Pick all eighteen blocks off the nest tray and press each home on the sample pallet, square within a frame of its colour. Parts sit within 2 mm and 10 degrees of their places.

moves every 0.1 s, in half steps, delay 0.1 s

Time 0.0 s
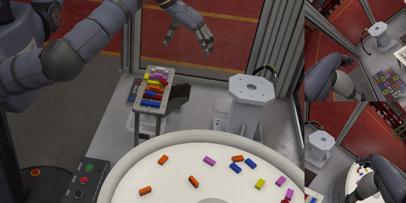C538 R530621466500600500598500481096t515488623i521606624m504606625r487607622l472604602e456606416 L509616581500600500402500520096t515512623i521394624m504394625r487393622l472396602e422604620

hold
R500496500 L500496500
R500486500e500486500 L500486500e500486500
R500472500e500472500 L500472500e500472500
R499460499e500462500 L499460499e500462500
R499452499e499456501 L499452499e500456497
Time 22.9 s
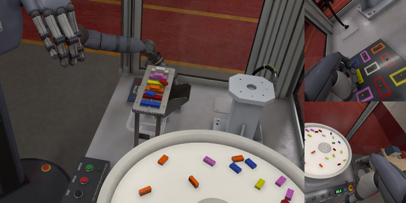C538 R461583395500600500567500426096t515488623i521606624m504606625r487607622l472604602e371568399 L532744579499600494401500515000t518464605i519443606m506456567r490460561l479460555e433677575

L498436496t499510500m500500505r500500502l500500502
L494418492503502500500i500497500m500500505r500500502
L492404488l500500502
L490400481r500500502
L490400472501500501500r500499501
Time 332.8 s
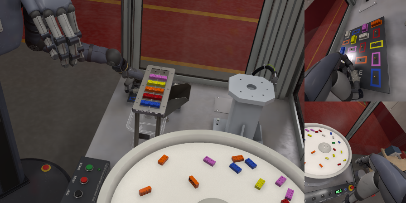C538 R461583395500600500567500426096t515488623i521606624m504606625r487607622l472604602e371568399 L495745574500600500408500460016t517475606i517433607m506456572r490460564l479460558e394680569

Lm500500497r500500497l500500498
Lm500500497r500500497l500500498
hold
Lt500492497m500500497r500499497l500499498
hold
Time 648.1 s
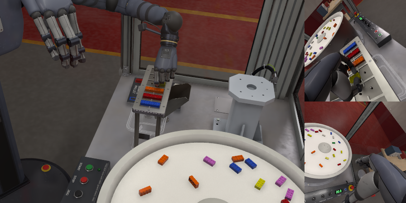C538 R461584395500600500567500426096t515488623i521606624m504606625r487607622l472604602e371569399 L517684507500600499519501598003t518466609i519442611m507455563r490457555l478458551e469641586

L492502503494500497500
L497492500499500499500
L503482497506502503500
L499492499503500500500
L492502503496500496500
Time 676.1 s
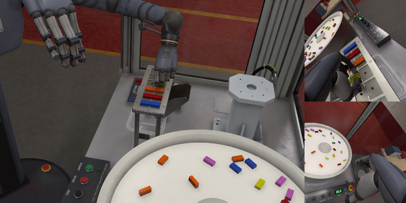C538 R461584395500600500567500426096t515488623i521606624m504606625r487607622l472604602e371569399 L517684507499600501519500598003t518467609i519442610m507455563r490457555l478458551e469642585

L489498498495500493500e487498515
L493492496499500499500
L501486496503500505500
L496492496501500501500
L489502503498500493500t502484489i504516488e488500513
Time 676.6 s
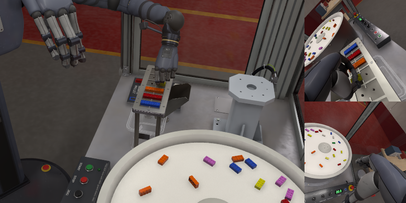C538 R461584395500600500567500426096t515488623i521606624m504606625r487607622l472604602e371569399 L517682506498600500519500598000t519458604i520449606m507455563r490457555l478458551e471640585

L493504505500500500500t501483489e499492507
L507494501503500508500
Lt502483488i504518487
Lt502482488
L499500499t502482487
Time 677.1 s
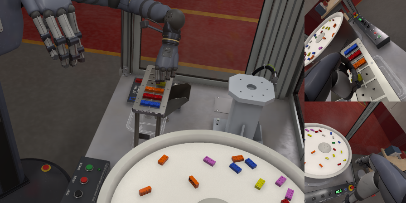C538 R461584395500600500567500426096t515488623i521606624m504606625r487607622l472604602e371569399 L517682506497600501519499598000t519458605i519449607m507455563r490457555l478458551e472638585

Lm500500499
Lt501487490i503514489m500499497r500499498l500499498
Lt500492494i502510493
Lt499497496i501505496m500499497r499499498
L500494500497500500500t499499498i501502498m500500499
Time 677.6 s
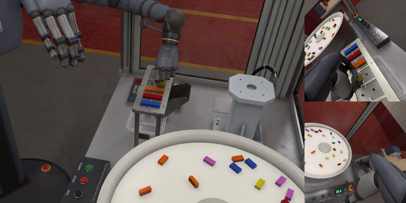C538 R461584395500600500567500426096t515488623i521606624m504606625r487607622l472604602e371569399 L516682506497600501519499598000t519458605i520449607m507454560r490456554l478457549e472638585

L499476504489500498500t499504499i500496499m500501503r500501501l501502502
L499466510483500495500t499511502i499487501m500502507r500502506l501503506
L499476507489498498500t499515503i498484502m499502513r500503512l501503508
L500492503t499511502r500502510
Lt500504500i499495500m500500507
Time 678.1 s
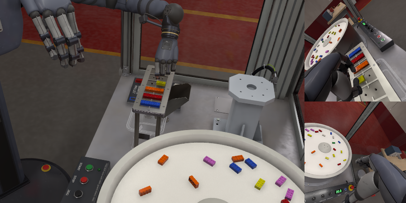C538 R460584395500600500567500426096t515488623i521606624m504606625r487607622l472604602e371569399 L516677507499600492518508598011t517472606i518435608m506457570r490460562l478460556e469639587

Li499500500r500500502l500500502
L500506497503500500500t500499500
L501522496513502498500i500501500l500500502
L503536497520502496500t500499500
L504536498514500496500
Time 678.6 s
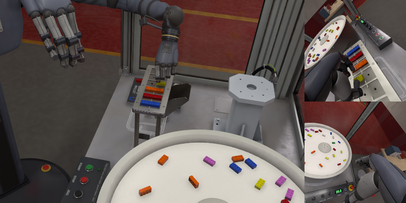C538 R460584395500600500567500426096t515488623i521606624m504606625r487607622l472604602e371569399 L517680507499600499519501598013t517473606i517433608m506456574r490460566l478460559e470638587

L501530499501500499500i500501500l501501501
L499520501489500501500t500499500
L499514504483498504500i500501500
L499512504489500503500i500501500
L500510503
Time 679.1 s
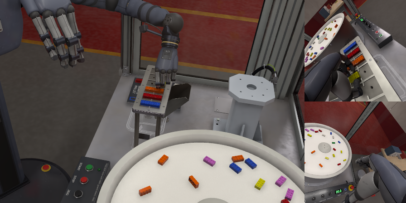C538 R460584395500600500567500426096t515488623i521606624m504606625r487607622l472604602e371569399 L517686507499600494519506598011t517472606i517434608m506456574r490460566l479461560e469641586

L501510501500500500500
Li500502500
hold
Lt500499501
Lt500495500i500505500
hold
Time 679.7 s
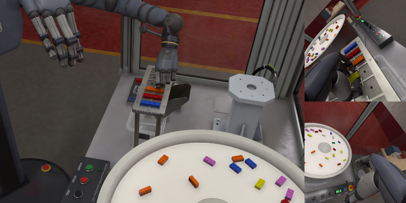C538 R460584395500600500567500426096t515488623i521606624m504606625r487607622l472604602e371569399 L517686507499600493519507598011t517472606i517434608m506456574r490460566l479461560e468642586

Li501505500
L500510503t500502500i501505500
Li501505500
Lt500502500i500501500
Lt501492496i501508495m500500499r500500498l500499498
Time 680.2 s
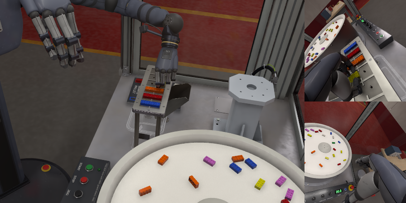C538 R460584395500600500567500426096t515488623i521606624m504606625r487607622l472604602e371569399 L517686507499600493519507598005t518469606i518440608m506456574r490460566l479461560e468642586

Lt502483492i503514491m500500497r500500497l500500497
Lt502479489i504518488r500500497l501500497
Lm500500497r500500497l501500497
Li504519487m500500497r500500497
Lm500500497r500500497l500500498
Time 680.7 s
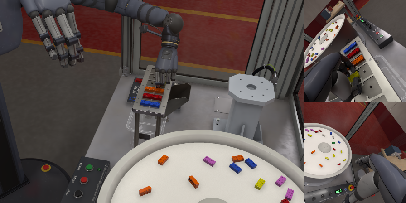C538 R460584395500600500567500426096t515488623i521606624m504606625r487607622l472604602e371569399 L517686507499600493519507598004t518467606i518441608m507456571r490460563l479461556e468642586

Lm500500497r500500497l500500498
hold
L500508500503500500500m500500497r500499497l500499498
L500506500506500500500
L500506500507500501500m500500497l500499498
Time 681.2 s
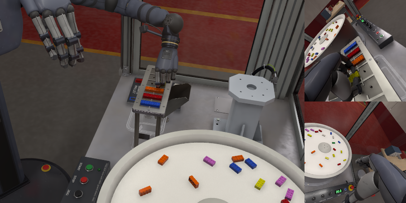C538 R460584395500600500567500426096t515488623i521606624m504606625r487607622l472604602e371569399 L517686507499600493519507598003t518467606i519441608m507456566r490460559l479460553e468642586

L504504498509502505500
L504502498509500505500t502481488m500499498r500499499l500499499e517482493
L497506500507500493500
L492506500506500487500
L500502500508500500500r499498499
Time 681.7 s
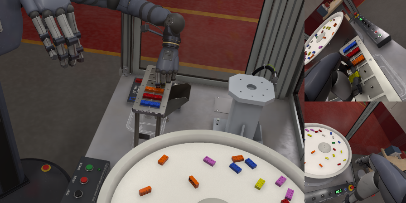C538 R460584395500600500567500426096t515488623i521606624m504606625r487607622l472604602e371569399 L517686507499600498519502598004t519467607i519441608m507455563r490459556l478459551e470639586

L504502498509500508500
L499504499506500500500e506484503
L493506499502500491500
L500502500503500500500
L504500498506500508500
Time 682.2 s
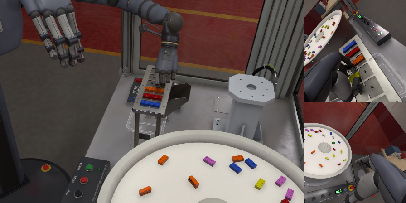C538 R461584395500600500567500426096t515488623i521606624m504606625r487607622l472604602e371569399 L517685507502600501519499598004t519467607i519441608m507455563r490457556l478459551e471636587

L497502500504500498500
L492504500501500490500e492486515
L500502500503500500500
L504500498505500510500
L497502500503500500500
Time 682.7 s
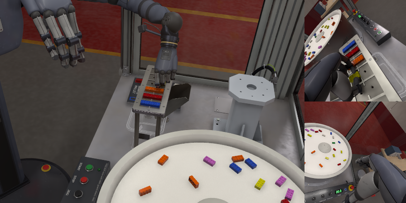C538 R461584395500600500567500426096t515488623i521606624m504606625r487607622l472604602e371568399 L517685507501600502519498598004t519467607i519441608m507455563r490457556l478459551e472634587

L493504499501500490500e491488516
L500500500503500500500
L504498498503500508500
L497500500501500499500e502486504
L493502499500500492500e492480517
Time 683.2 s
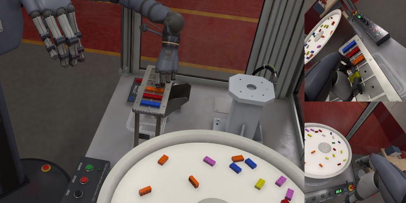C538 R460584395500600500567500426096t515488623i521606624m504606625r487607622l472604602e371569399 L517685507499600503519498598004t519467607i519441608m507455563r490457556l478459551e473633586

L500498500501500501500
L504496498503500508500
L497500500501500499500e502484504
L493500499498500490500e494476516
L500498500501500501500
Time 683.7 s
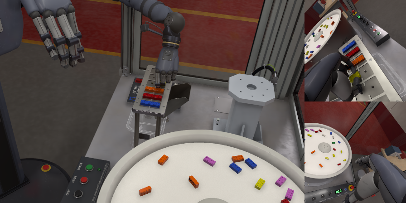C538 R461584395500600500567500426096t515488623i521606624m504606625r487607622l472604602e371569399 L517685507500600502519498598004t519467607i519441608m507455563r490457556l478459551e473629587

L504496498503498508500t501482488i503517488
L497498500501498499500t501481486i504519486e504476504
L493500499498500490500e497466516
L501496499500500500500
L507494498502500510500
